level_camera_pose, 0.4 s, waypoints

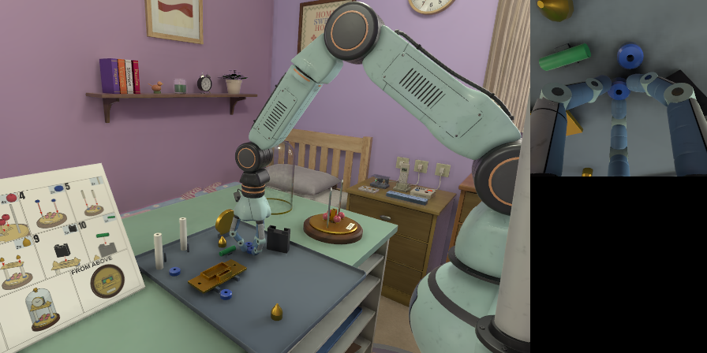R -22 422 787, -1 100 0, 100 1 1, 20, tips 0 -18 146, 16 9 146, -16 10 147. Base. Camera 1298, 1 27 96, 100 -3 0
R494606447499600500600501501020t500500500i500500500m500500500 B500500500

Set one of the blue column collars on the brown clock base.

R498588449499600500600501501006t500506497i493496497m509495496
